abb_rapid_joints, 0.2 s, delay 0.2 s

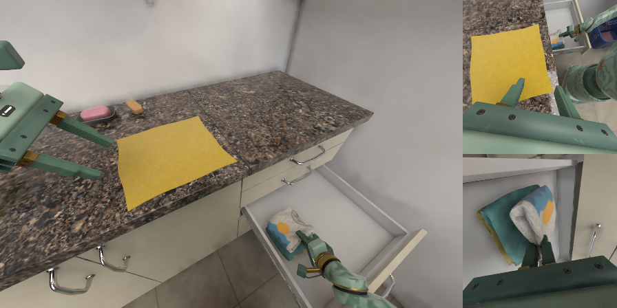R joints -8 44 -28 110 -21 -30 -32, 418 -267 93, 77 17 -61, 53 36 77, 9. L joints 86 77 -37 132 147 -101 6, 416 238 544, 20 -51 -83, -98 -16 -14, 60. Torso joints 169. Base. Head 0 46. Camera 228 0 743, 70 0 -72, 0 -100 0
T_ROB_R: MoveAbsJ [-7.5,43.6,-28.5,109.6,-21.1,-29.6,-31.6], vmax, fine, tool0;
T_ROB_R: g_MoveTo 8.6;
T_ROB_L: MoveAbsJ [86.5,77.5,-37.2,132.0,147.0,-100.8,6.3], vmax, fine, tool0;
T_ROB_L: g_MoveTo 60.2;
Set_torso [168.7];
Set_base [0.0,0.0,0.0];
Set_head [0.1,45.8];

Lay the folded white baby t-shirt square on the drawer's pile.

T_ROB_R: MoveAbsJ [-9.1,42.1,-27.1,107.3,-24.8,-26.5,-31.1], vmax, fine, tool0;
T_ROB_R: g_MoveTo 6.0;
Set_base [-0.1,0.0,0.0];
Set_head [0.0,45.8];
